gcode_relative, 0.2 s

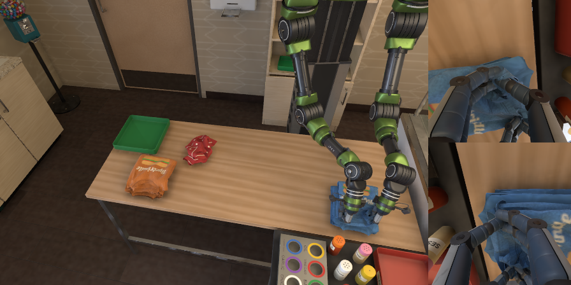R 663 -34 68, 0 0 -100, -99 17 0, 0, tips 0 -2 141, 12 2 143, -12 8 145. L 670 91 68, 0 0 -100, 86 -51 0, 0, tips 0 1 140, 12 -6 145, -12 -7 144. Base. Camera 1272 -495 1190, -68 -7 -73, -3 100 -6

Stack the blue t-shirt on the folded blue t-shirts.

T1 G91 G1 X0.0 Y-0.1 Z-1.3
T1 M100 (thumb) 0.0 -6.1 4.2
T1 M100 (index) 0.0 5.5 3.1
T1 M100 (middle) 0.0 4.3 3.3
T2 M100 (thumb) 0.0 5.2 5.1
T2 M100 (index) 0.0 -4.5 2.8
T2 M100 (middle) 0.0 -5.0 4.0
